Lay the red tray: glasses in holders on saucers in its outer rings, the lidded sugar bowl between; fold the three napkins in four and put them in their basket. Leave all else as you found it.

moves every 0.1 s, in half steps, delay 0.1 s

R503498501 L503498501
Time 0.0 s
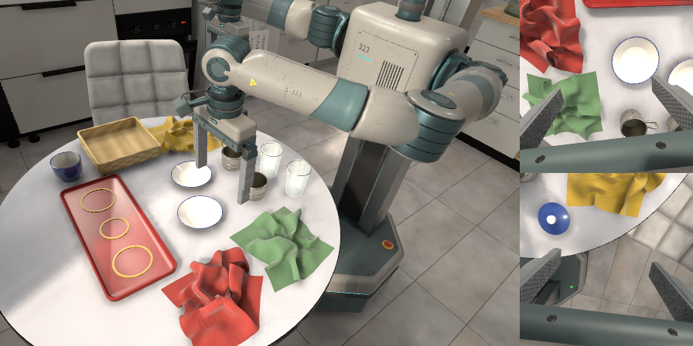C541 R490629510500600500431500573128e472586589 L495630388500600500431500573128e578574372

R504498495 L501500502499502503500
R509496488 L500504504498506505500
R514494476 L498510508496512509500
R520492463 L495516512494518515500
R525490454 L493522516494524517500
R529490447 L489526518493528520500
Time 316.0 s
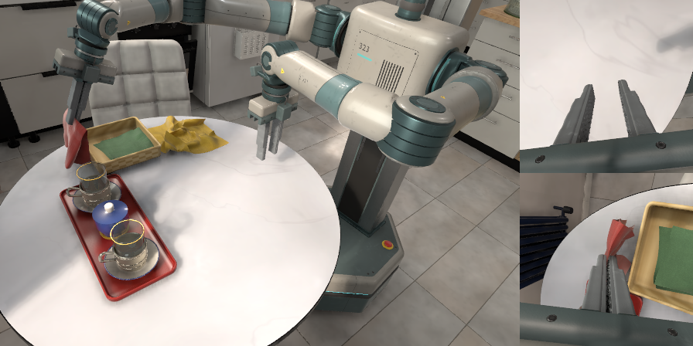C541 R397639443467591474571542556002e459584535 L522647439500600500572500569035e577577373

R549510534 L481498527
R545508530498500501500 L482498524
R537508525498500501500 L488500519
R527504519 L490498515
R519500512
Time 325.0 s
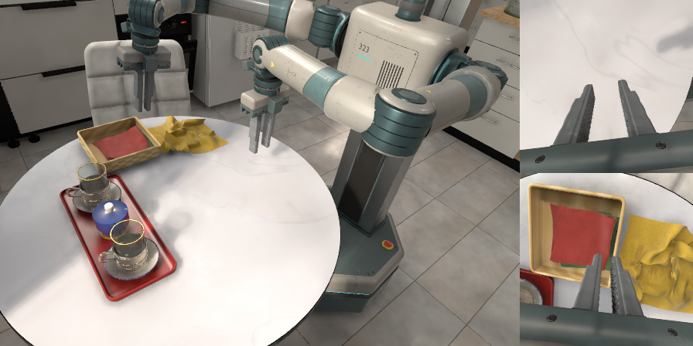C541 R433642472489599491578514561013e462584560 L518647444500600500572500569035e571578379

R508498509502500499503 L496500509
R513498523502498499508 L488500519
R520500539502498496500e508494530 L475504533
R526500554504496495507e511498544 L465506543
R532500565504496495500e513502548 L454508553
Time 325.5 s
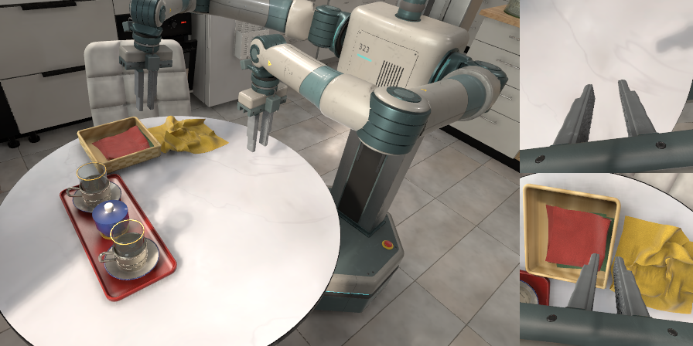C541 R435642475490599492578513562021e462584563 L516647447500600500572500569035e569578381

R536500572505494493507e516504553 L448508559
R538502575505494493500 L446510563
R541504576505494493500 L444510564
R543510572506494494500 L444510564
R547514570506496494500 L446512563
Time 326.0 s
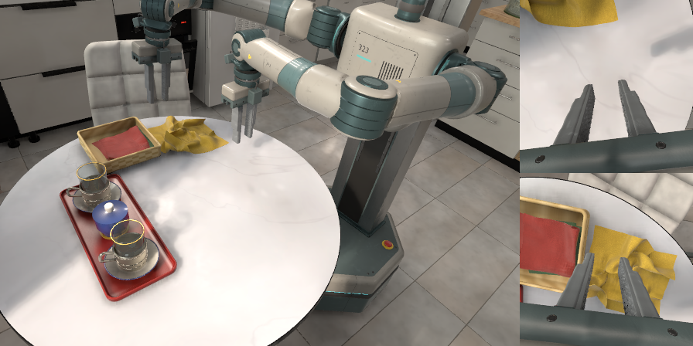C541 R441643490494600495576507565035e466584575 L504649459501600500572500569035e559580394

R547520567506496494500 L448518562
R548524565506496494500 L450526558e463516574
R548524560504496495500 L456532552
R545522555504496495500 L461536545
R536516544 L471534535
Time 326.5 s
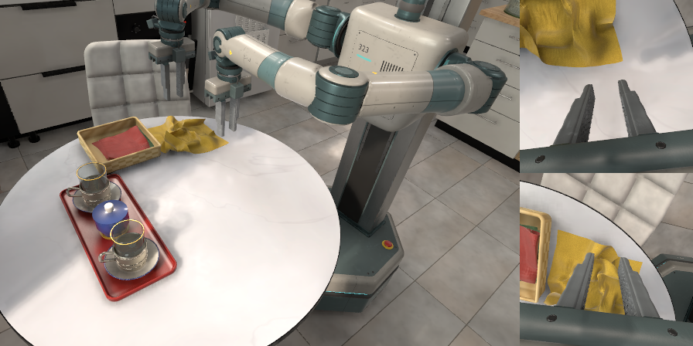C541 R450647504498600499574502568035e471587587 L493654471501600500572500569035e550583409

R528512533502498496500 L479528523
R518506520 L489516513
hold
hold
R503498501
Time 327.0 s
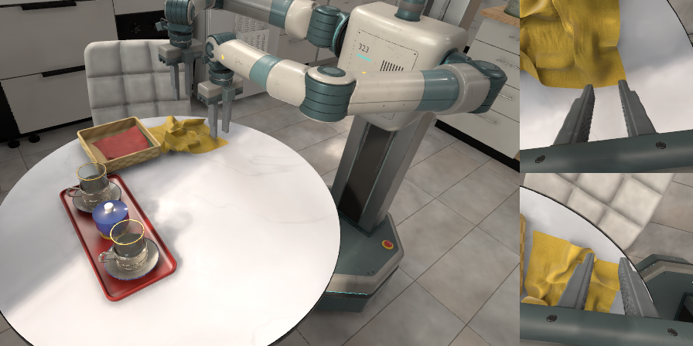C541 R455650511500600500573500569035e474588593 L488660476500600500572500569035e548587416

hold
L503498501
L501502502
L501506502
L501512502
L499518503
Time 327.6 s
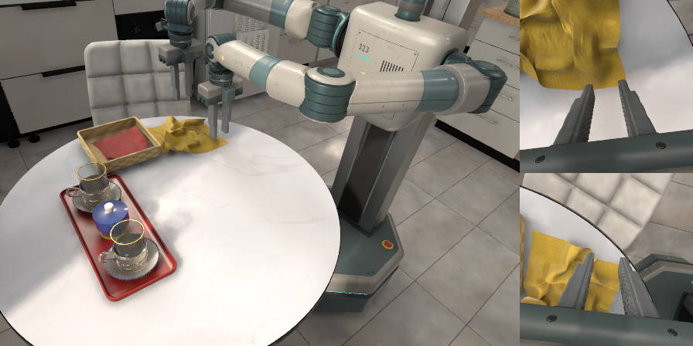C541 R455650511500600500573500569035e474588593 L488660477500600500572500569035e548587416

L500524504
L500528504
L500528504501500502500
L501528502
L501526502
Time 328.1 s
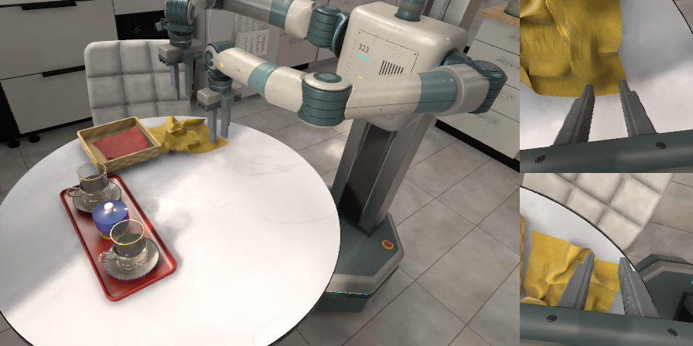C541 R455650511500600500573500569035e474588593 L487666477500600500573500569035e547591417

L502520499
L502512499
hold
hold
hold
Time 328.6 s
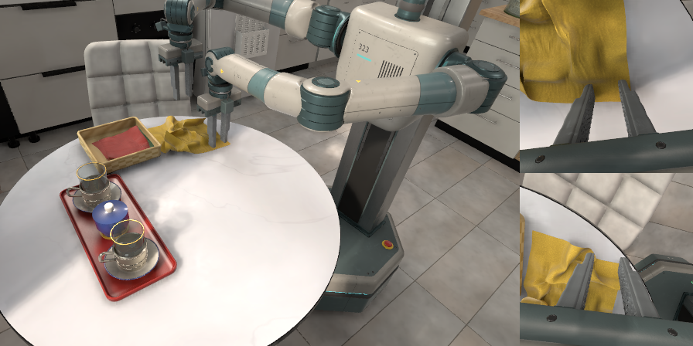C541 R455650511500600500573500569035e474588593 L487670477500600500572500569035e547593417

L503500501
L503502501
L503504501
L502504499
L502506499500500500490
hold
L503504501500500500497
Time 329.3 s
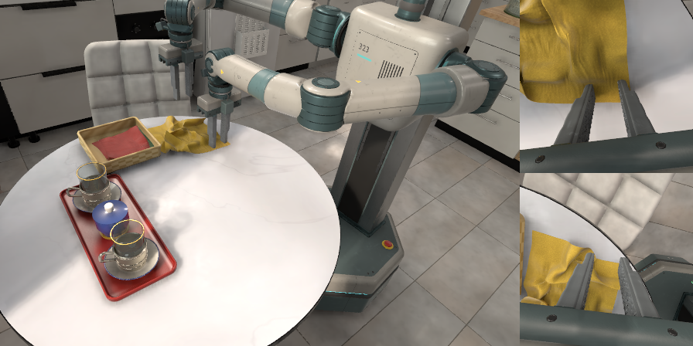C541 R455650511500600500573500569035e474588593 L487670477500600500572500569025e547594417

hold
L503504501500500500490
hold
L503502501500500500497
hold
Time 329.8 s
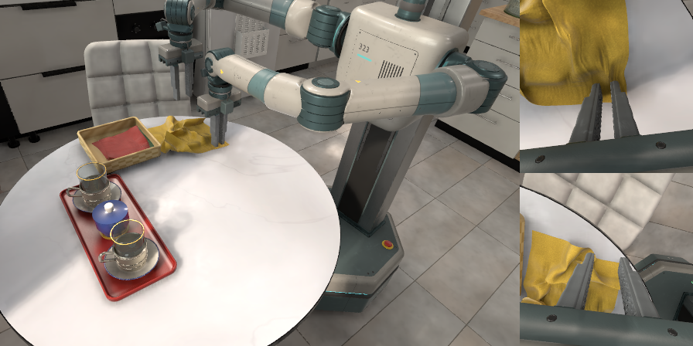C541 R455650511500600500573500569035e474588593 L487670477500600500572500569013e547594417

L503504501500500500494
L503504501500500500494
hold
hold
hold
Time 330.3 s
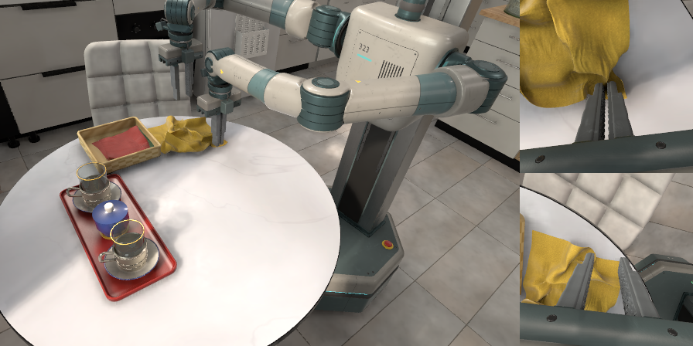C541 R455650511500600500573500569035e474588593 L487670477500600500572500569006e547594417

L503502498500500500490
hold
L503504498
hold
hold
